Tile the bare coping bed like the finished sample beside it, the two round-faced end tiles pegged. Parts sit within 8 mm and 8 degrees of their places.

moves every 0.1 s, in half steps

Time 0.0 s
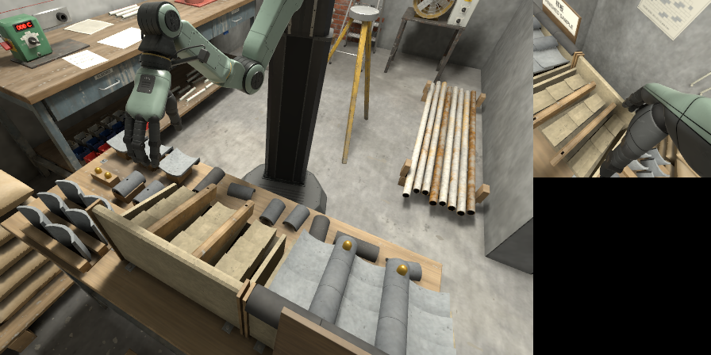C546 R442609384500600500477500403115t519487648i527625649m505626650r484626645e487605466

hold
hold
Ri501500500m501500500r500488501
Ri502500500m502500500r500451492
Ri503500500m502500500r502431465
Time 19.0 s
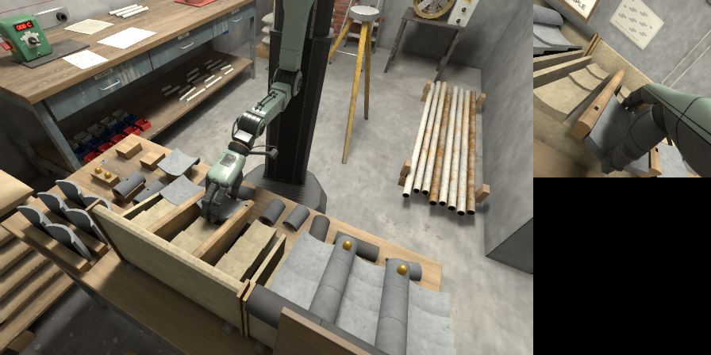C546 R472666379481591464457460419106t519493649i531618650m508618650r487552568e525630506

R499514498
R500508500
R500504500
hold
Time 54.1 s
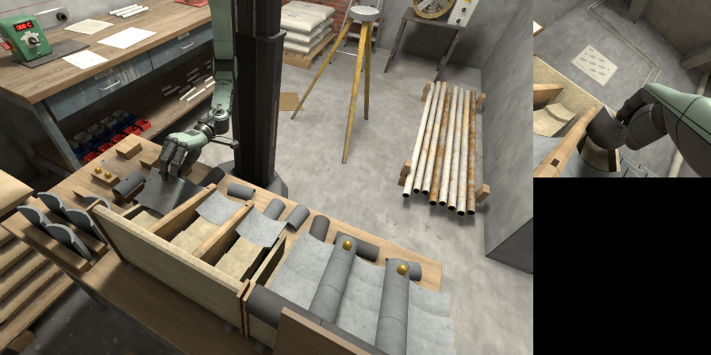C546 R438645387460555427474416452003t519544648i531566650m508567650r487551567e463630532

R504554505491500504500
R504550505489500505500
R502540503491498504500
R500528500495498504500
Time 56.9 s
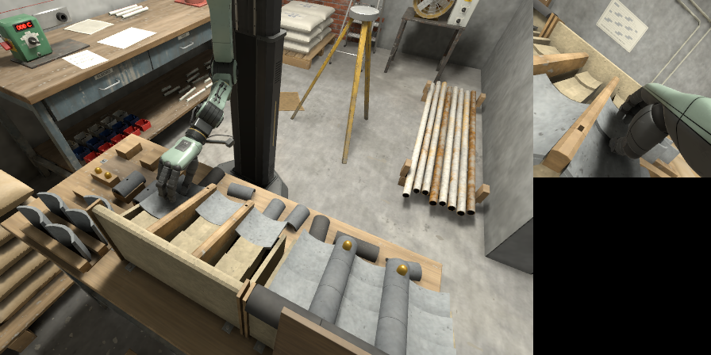C546 R438660387477587456459450423039t520526649i530584650m508585650r487548580e463630524

hold
hold
hold
R499500498
hold
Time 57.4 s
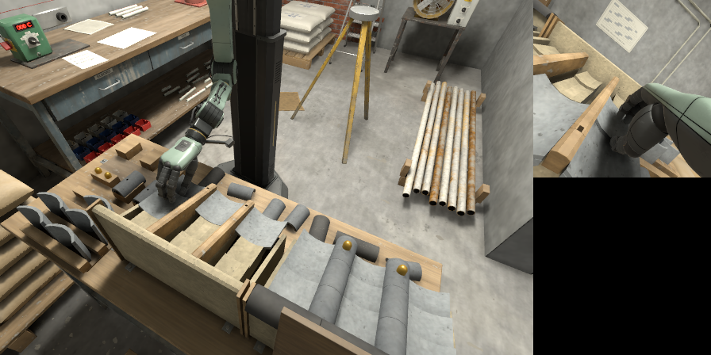C546 R438660387476587456459450423037t519528649i530584650m508585650r487548580e463630524

R501496502i500496500m500496500
R504490505t500504499i500498499m500498499
R500478510502500499500t501508498i500497499m500497499r500500498
R490464517505500496500t501509498i500497499m500497499r500500497
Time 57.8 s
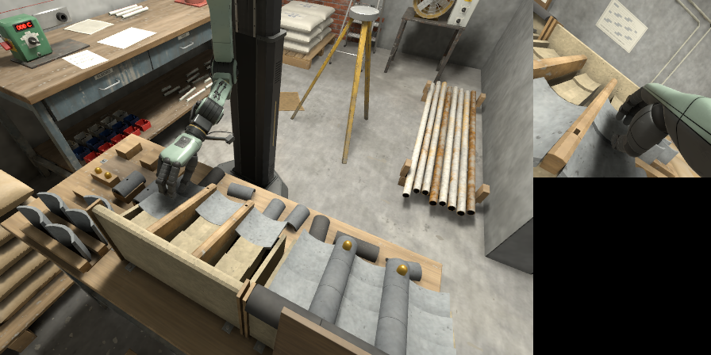C546 R438656389477587457459451423028t520534648i530581649m508582649r487548578e463630524

R463456517512500493500t500498501i500501501m500500501r500500501
R432460512519500489500t500498500i500501500m500499500r500500502
R410472502522500486500t500507499i500496500m500496499r500500499
R398492493523502488500t500498500i500499500m500499500r500500501
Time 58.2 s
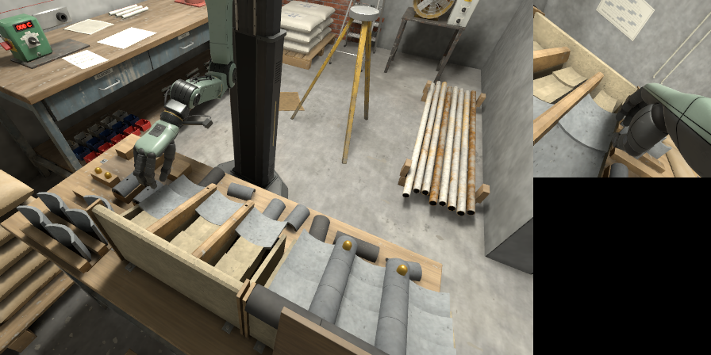C546 R422649391485594470455466417022t520537647i530579649m508579649r487548578e461630518

R397506488523502488500m500501501r500500501
R401516486522500489500
R402522485520500490500t500498501
R402528485520500490500
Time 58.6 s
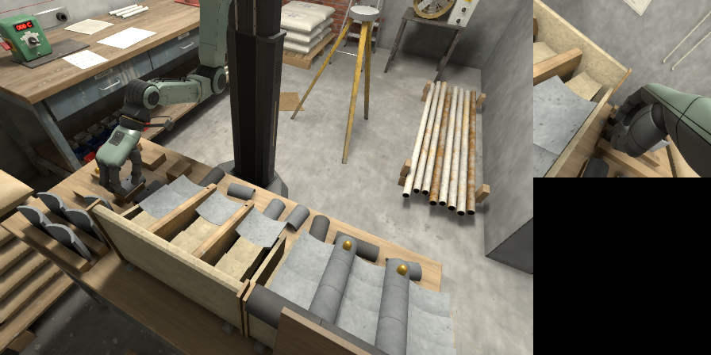C546 R403653389493598484453482413030t520531648i530580650m508580650r487548580e452627501

R405532485519500491500
R411536486517502493500
R429532490515502494500
R451520494510500497500
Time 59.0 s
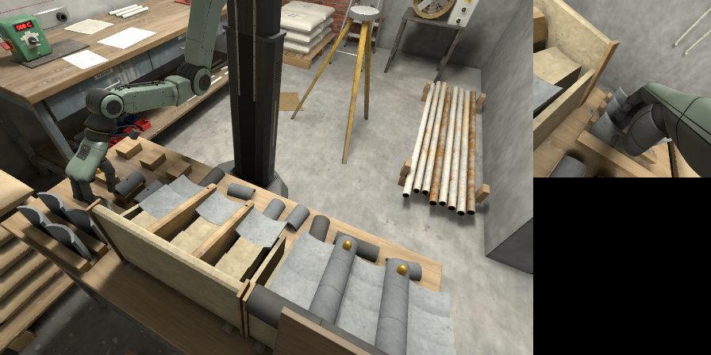C546 R383661386500600499453499412030t520532649i530580650m508581650r487548580e440621488

R472510498504500499500
R490504500
hold
hold
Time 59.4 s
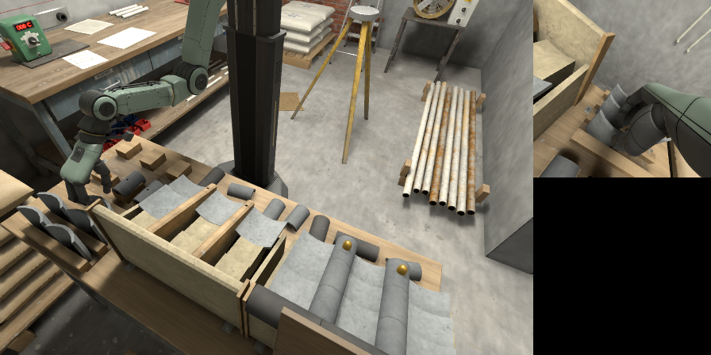C546 R381662386500600500453500412030t520532649i530580650m508581650r487548580e437619486

hold
hold
R502500499
hold
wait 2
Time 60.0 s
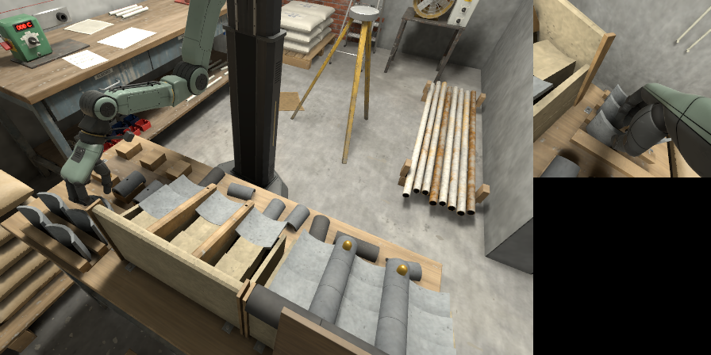C546 R381662386500600499453500412030t520532649i530580650m508581650r487548580e437619486

R500508500t500504500i500498500m500496500
R500516500501500502500t500505500i500496500m500495500
R500524500t500505500m500495500
R500526500t500504500i500496500m500495500
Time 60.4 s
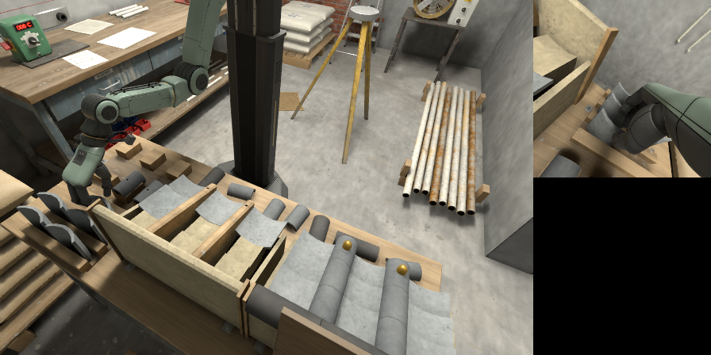C546 R381665386499600500453500412021t520536649i530577650m508576650r487548580e438619486

R500520500t500504500i500496500m500495500
R500514500t500504500i500496500m500494500
Rt500504500i500496500m500494500
Rt500504500i500496500m500494500
